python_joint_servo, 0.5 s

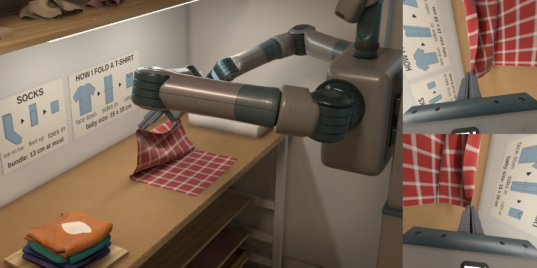R joints 92 42 -103 106 -137 64 -10, 769 -223 159, 70 -1 -71, 71 0 70, 3. L joints 99 24 -105 106 -132 74 3, 744 66 204, 70 0 -71, -71 0 -70, 1. Torso joints 697. Base. Camera -311 1519 892, 46 -80 -37, -87 -50 -1
right.servo_j([1.605, 0.735, -1.800, 1.854, -2.393, 1.116, -0.176])
right.gripper.move(0.003)
left.servo_j([1.720, 0.421, -1.828, 1.851, -2.298, 1.293, 0.045])
left.gripper.move(0.001)
torso.move(0.697)
base.move(0.000, 0.000, 0.000)

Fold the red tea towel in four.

right.servo_j([1.647, 0.700, -1.802, 1.756, -2.309, 1.081, -0.251])
right.gripper.move(0.000)
left.servo_j([1.727, 0.397, -1.818, 1.738, -2.254, 1.247, -0.042])
torso.move(0.699)
